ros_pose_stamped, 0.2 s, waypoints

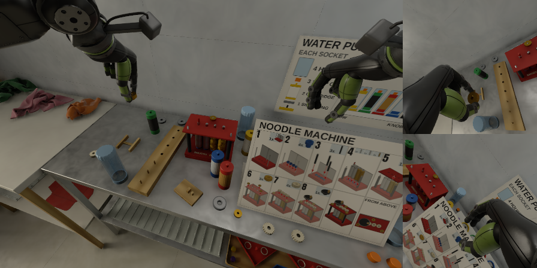R 424 -260 1180, 0 0 -100, 98 18 0, 34, tips 15 22 125, 24 72 126, 7 71 125, -10 40 66, -22 39 59. L 484 183 1183, 0 9 -100, -100 -2 0, 10, tips 16 -29 124, 16 -62 125, 7 -45 63, -10 -43 56, -22 -42 51. Base. Head 1 43. Camera 105 0 1404, 73 1 -69, 2 -100 0
right_pose: {position: {x: 0.4240, y: -0.2602, z: 1.1800}, orientation: {x: 0.642, y: 0.767, z: -0.002, w: 0.000}}
right_gripper: {position: 0.0342}
right_thumb: {thumb_x: 0.0150, thumb_y: 0.0222, thumb_z: 0.1248}
right_index: {index_x: 0.0238, index_y: 0.0716, index_z: 0.1257}
right_middle: {middle_x: 0.0065, middle_y: 0.0713, middle_z: 0.1251}
right_ring: {ring_x: -0.0100, ring_y: 0.0401, ring_z: 0.0658}
right_little: {little_x: -0.0215, little_y: 0.0392, little_z: 0.0595}
left_pose: {position: {x: 0.4836, y: 0.1830, z: 1.1834}, orientation: {x: -0.712, y: 0.700, z: 0.032, w: 0.030}}
left_gripper: {position: 0.0100}
left_thumb: {thumb_x: 0.0155, thumb_y: -0.0288, thumb_z: 0.1241}
left_index: {index_x: 0.0162, index_y: -0.0625, index_z: 0.1255}
left_middle: {middle_x: 0.0066, middle_y: -0.0451, middle_z: 0.0628}
left_ring: {ring_x: -0.0102, ring_y: -0.0432, ring_z: 0.0557}
left_little: {little_x: -0.0222, little_y: -0.0420, little_z: 0.0510}
base: {forward: 0.0000, left: 0.0000, turn_left: 0.000}
head: {pan: 0.019, tilt: 0.755}

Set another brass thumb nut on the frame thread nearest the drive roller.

right_pose: {position: {x: 0.4235, y: -0.2598, z: 1.1809}, orientation: {x: 0.642, y: 0.767, z: -0.001, w: 0.001}}
right_gripper: {position: 0.0343}
right_thumb: {thumb_x: 0.0151, thumb_y: 0.0215, thumb_z: 0.1246}
right_middle: {middle_x: 0.0062, middle_y: 0.0718, middle_z: 0.1251}
right_ring: {ring_x: -0.0101, ring_y: 0.0404, ring_z: 0.0664}
right_little: {little_x: -0.0209, little_y: 0.0386, little_z: 0.0596}
left_pose: {position: {x: 0.5140, y: 0.1461, z: 1.1609}, orientation: {x: -0.713, y: 0.700, z: 0.029, w: 0.031}}
left_gripper: {position: 0.0000}
left_thumb: {thumb_x: 0.0179, thumb_y: -0.0461, thumb_z: 0.1191}
left_index: {index_x: 0.0184, index_y: -0.0457, index_z: 0.1199}
left_middle: {middle_x: 0.0066, middle_y: -0.0452, middle_z: 0.0629}
left_ring: {ring_x: -0.0103, ring_y: -0.0435, ring_z: 0.0554}
left_little: {little_x: -0.0218, little_y: -0.0420, little_z: 0.0511}
